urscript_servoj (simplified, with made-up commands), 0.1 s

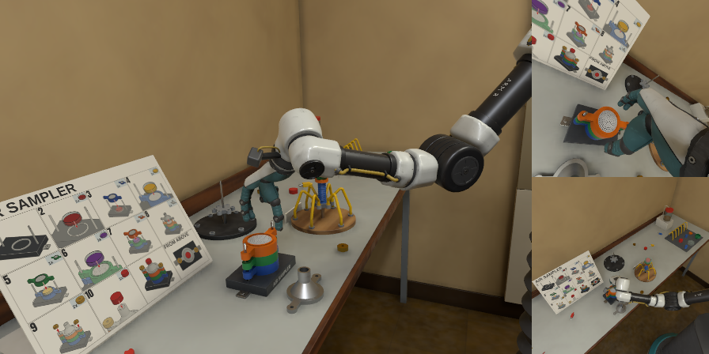R joints 37 11 70 -24 -88 59, 568 -417 140, -1 -1 -100, 38 -92 1, 76, tips 15 1 125, 24 92 126, 6 93 126, -10 41 66, -22 39 59. Torso joints 402. Base. Camera 836 325 461, -34 -90 -28, -92 37 -7
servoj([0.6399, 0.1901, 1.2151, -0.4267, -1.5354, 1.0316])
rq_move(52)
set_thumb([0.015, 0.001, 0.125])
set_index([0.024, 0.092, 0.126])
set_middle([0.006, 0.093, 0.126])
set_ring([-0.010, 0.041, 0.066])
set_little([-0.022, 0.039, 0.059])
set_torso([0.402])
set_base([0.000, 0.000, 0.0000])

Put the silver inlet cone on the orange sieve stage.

servoj([0.6240, 0.0992, 1.3340, -0.5333, -1.6946, 1.0882])
rq_move(95)
set_thumb([0.015, 0.011, 0.125])
set_index([0.024, 0.083, 0.126])
set_middle([0.006, 0.082, 0.126])
set_little([-0.021, 0.039, 0.059])
